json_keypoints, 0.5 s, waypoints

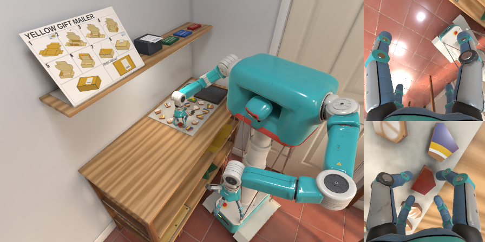R 231 -476 858, 0 0 -100, 99 -13 0, 56, tips 0 -35 123, 35 0 123, 0 35 123, -35 0 123. L 462 139 952, 0 0 -100, 0 -100 0, 126, tips 0 73 123, 73 0 123, 0 -73 123, -73 0 123. Base. Camera 851 364 1797, -45 -60 -66, -77 63 -5
{"right": {"points": [230.9, -476.1, 977.9, 193.0, -471.0, 858.0, 268.1, -481.1, 857.7], "thumb": [0.0, -34.6, 122.8], "index": [34.6, 0.0, 123.3], "middle": [0.0, 34.6, 123.3], "ring": [-34.6, 0.0, 123.3]}, "left": {"points": [461.8, 139.0, 1071.9, 461.7, 66.0, 951.9, 461.6, 212.1, 951.9], "thumb": [0.0, 72.7, 123.1], "index": [72.8, 0.0, 123.1], "middle": [0.0, -72.8, 123.1], "ring": [-72.8, 0.0, 123.1]}, "base": [0.0, 0.0, 0.000]}

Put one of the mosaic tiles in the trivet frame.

{"right": {"points": [231.0, -476.2, 963.3, 195.8, -471.5, 843.4, 265.5, -480.8, 843.2], "thumb": [0.0, -30.6, 122.8], "index": [30.6, 0.0, 123.3], "middle": [0.0, 30.6, 123.3], "ring": [-30.6, 0.0, 123.3]}}
